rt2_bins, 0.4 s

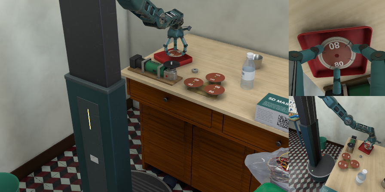R 649 110 56, 0 0 -100, -83 -55 0, 75, tips 0 -44 153, 41 23 153, -40 23 153. Base. Camera -1111 -1014 1014, 68 52 -51, 59 -80 -3

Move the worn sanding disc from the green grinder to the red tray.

0 128 128 124 128 128 128 151 128 128 128 128 128 128 128 128 128 128 128 128
